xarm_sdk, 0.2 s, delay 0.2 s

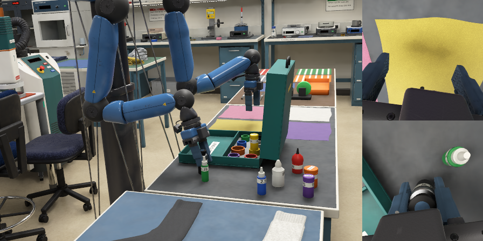R 361 -153 49, 33 -6 -94, -18 -98 0, 35. L 335 424 102, 0 0 -100, 0 -100 0, 94. Base. Camera 975 -1358 586, -48 83 -28, 87 48 -6
right.set_servo_cartesian([360.8, -152.9, 48.7, 179.9, -19.8, -10.1])
right.set_gripper_position(313)
left.set_servo_cartesian([335.0, 424.0, 102.0, -179.8, -0.2, 0.1])
left.set_gripper_position(850)
base.move(0.0, 0.0, 0.0)

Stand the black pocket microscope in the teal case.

right.set_servo_cartesian([361.0, -152.8, 60.5, 179.9, -19.8, -10.1])
right.set_gripper_position(259)
